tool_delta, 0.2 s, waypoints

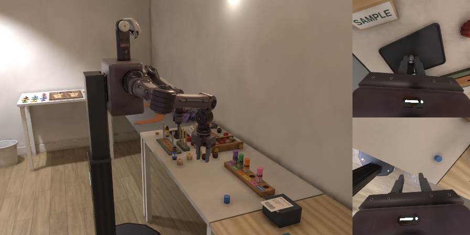R 127 619 1319, 0 100 0, 79 0 -61, 40. L 21 780 2151, 0 100 0, -13 0 -99, 17. Base. Camera 809, 0 30 95, 100 0 0

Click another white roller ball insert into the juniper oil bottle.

R500500500 L500504476500500500484 B500500500
